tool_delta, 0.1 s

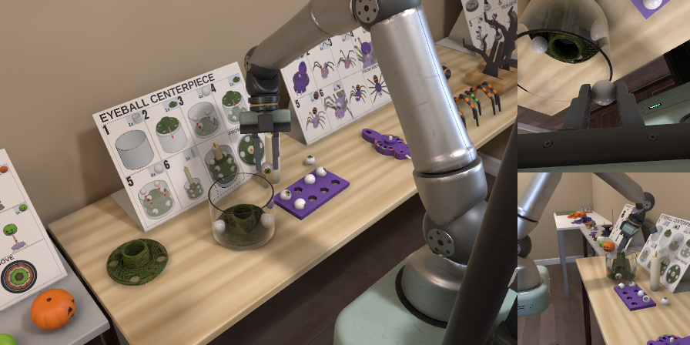R -4 621 865, 2 89 -46, 100 0 5, 27. Base. Camera 788, -2 60 80, 100 4 0

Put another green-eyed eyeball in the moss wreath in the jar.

R490459527497502495473 B500500500
